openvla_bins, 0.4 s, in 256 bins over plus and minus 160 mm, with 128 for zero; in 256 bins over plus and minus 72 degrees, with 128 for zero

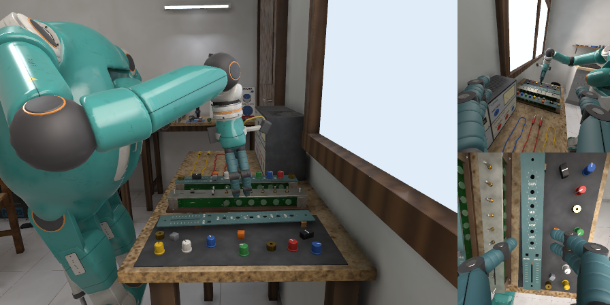R 22 67 597, 15 94 31, 11 30 -95, 51, tips 0 -35 145, 12 33 146, -12 33 146. L -48 -297 1062, 28 30 -91, -96 4 -28, 126, tips 0 75 145, 12 -74 147, -12 -74 147. Base. Camera 314, -2 -97 -25

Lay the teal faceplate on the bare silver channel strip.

130 155 143 121 131 141 117 128 125 129 128 131 128 128 131 128 128 128 128 128 128 128 255 128 128 128 128 128 128 128 128 128 128 128 128
